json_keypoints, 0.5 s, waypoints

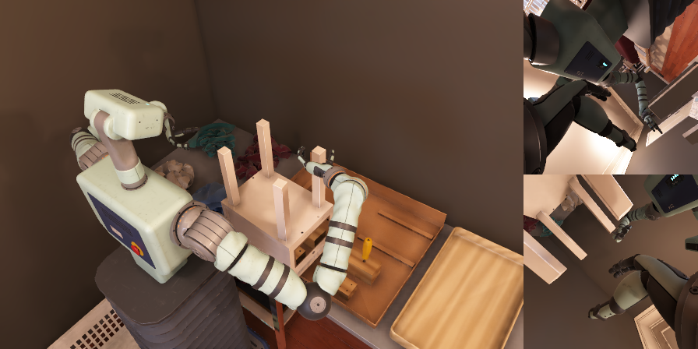R 437 -260 567, 86 51 0, -51 86 -1, 71, tips 12 -3 104, 18 81 105, 3 82 105. L 295 145 536, 44 -90 -1, 90 44 -1, 81, tips 13 10 103, 18 -88 105, 3 -89 106. Base. Camera -328 -785 1373, 51 51 -69, 64 -76 -9
{"right": {"points": [334.2, -321.5, 567.0, 460.6, -299.0, 567.3, 413.6, -220.6, 566.5], "thumb": [12.2, -2.6, 104.2], "index": [18.2, 81.2, 105.4], "middle": [3.2, 81.6, 105.4]}, "left": {"points": [242.8, 253.2, 537.0, 340.6, 167.3, 535.9, 250.1, 123.3, 536.8], "thumb": [13.0, 10.1, 103.4], "index": [17.8, -88.2, 104.5], "middle": [3.2, -89.4, 105.7]}, "base": [0.0, 0.0, 0.000]}

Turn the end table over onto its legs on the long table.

{"right": {"points": [332.3, -330.6, 566.2, 458.5, -306.8, 565.7, 410.6, -228.8, 566.0], "thumb": [12.3, -2.6, 104.2], "index": [18.1, 81.3, 105.4], "middle": [3.2, 81.8, 105.4]}, "left": {"points": [239.9, 245.3, 539.0, 337.3, 159.2, 537.7, 247.7, 115.6, 538.1], "thumb": [13.1, 10.0, 103.5], "index": [17.9, -89.1, 104.2], "middle": [3.2, -89.9, 105.9]}, "base": [0.9, 1.6, -0.002]}
